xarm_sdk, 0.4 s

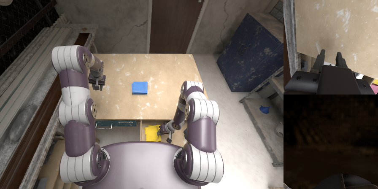R 300 -135 717, -1 41 -91, 0 -91 -41, 9. L 530 301 990, 6 26 -96, 1 -96 -26, 35. Base. Head 0 55. Camera 16 0 1648, 57 0 -82, 0 -100 0
right.set_servo_cartesian([300.4, -135.0, 717.3, -155.7, 0.2, 0.4])
right.set_gripper_position(82)
left.set_servo_cartesian([529.8, 300.9, 990.1, -164.7, -3.4, -0.5])
left.set_gripper_position(315)
base.move(0.0, 0.0, 0.0)
head.move(-0.1, 55.1)

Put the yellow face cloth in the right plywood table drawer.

right.set_servo_cartesian([301.1, -141.8, 714.8, -158.7, 0.3, 0.3])
right.set_gripper_position(188)
left.set_servo_cartesian([529.8, 300.8, 989.9, -164.8, -3.4, -0.5])
head.move(-0.2, 55.0)
